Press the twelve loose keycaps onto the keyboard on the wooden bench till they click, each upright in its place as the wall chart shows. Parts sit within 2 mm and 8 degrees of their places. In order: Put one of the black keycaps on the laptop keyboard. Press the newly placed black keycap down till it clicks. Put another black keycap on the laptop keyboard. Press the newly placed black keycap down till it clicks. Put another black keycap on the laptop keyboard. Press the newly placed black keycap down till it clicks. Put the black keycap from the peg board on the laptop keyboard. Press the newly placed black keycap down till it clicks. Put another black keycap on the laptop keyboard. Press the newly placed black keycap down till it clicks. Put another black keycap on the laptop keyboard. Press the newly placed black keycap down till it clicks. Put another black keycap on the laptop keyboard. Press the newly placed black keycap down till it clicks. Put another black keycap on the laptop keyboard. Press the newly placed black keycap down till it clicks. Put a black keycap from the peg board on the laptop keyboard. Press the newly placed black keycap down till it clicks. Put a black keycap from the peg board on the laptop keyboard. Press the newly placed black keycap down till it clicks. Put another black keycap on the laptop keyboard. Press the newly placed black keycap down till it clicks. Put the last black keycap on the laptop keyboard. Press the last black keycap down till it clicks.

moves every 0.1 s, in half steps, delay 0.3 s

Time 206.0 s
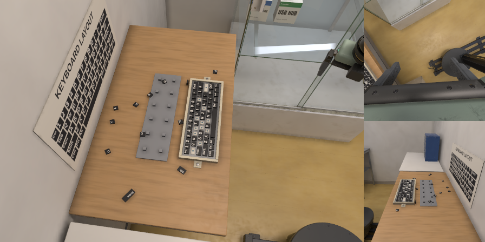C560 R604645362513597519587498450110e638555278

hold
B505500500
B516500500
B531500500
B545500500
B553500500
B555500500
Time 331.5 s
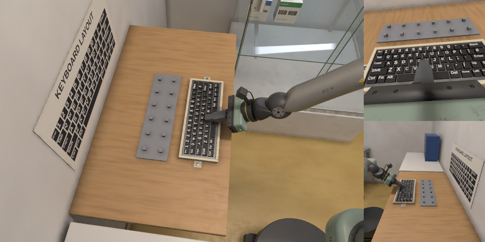C560 R517694362415552512513499599000e633604347

R530428496499498496540
R547424494500500497536
R554426495500500497540
R555432491500500497537
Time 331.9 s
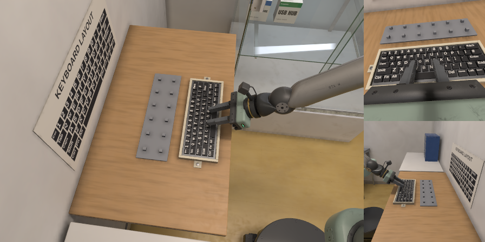C560 R521686362418556510513500599059e640598342

R557442493
R544462494
R530480496e543512484
R513492499e519508493
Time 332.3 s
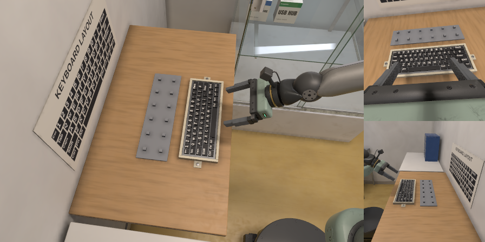C560 R533671360419557511513500599110e657593332

Re506504500
hold
hold
hold
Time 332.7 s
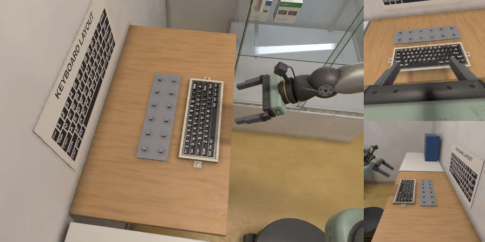C560 R537668360419557511513500599110e663595330

hold
hold
hold
hold
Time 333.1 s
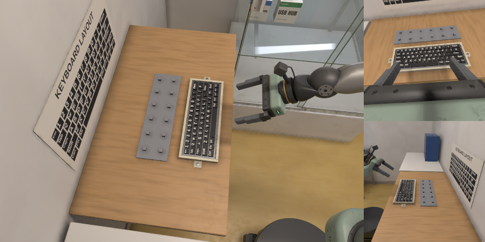C560 R537668360419557511513500599110e663595330

hold
hold
hold
hold
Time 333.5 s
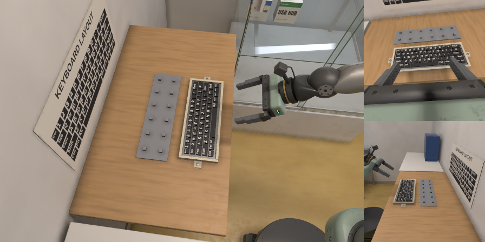C560 R537668360419557511513500599110e663595330

done
